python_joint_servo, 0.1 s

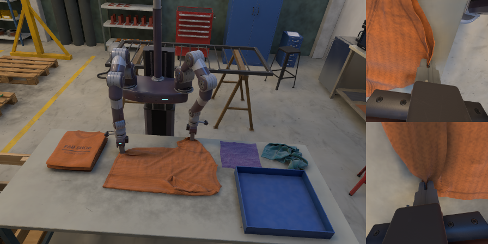R joints 0 37 71 71 -31 1 -68, 337 -189 838, 0 -1 -100, 99 15 0, 4. L joints 37 35 76 96 0 -27 -127, 168 268 846, 0 0 -100, -100 1 0, 4. Torso joints 863. Base. Camera 1516 205 1952, -81 -1 -58, -4 100 5
right.servo_j([-0.002, 0.639, 1.243, 1.243, -0.543, 0.015, -1.181])
right.gripper.move(0.004)
left.servo_j([0.638, 0.610, 1.333, 1.674, -0.002, -0.474, -2.218])
left.gripper.move(0.004)
torso.move(0.863)
base.move(0.000, 0.000, 0.000)

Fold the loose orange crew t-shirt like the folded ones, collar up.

right.servo_j([0.023, 0.554, 1.344, 1.227, -0.540, 0.016, -1.166])
right.gripper.move(0.006)
left.servo_j([0.640, 0.610, 1.334, 1.675, -0.002, -0.475, -2.219])
left.gripper.move(0.005)
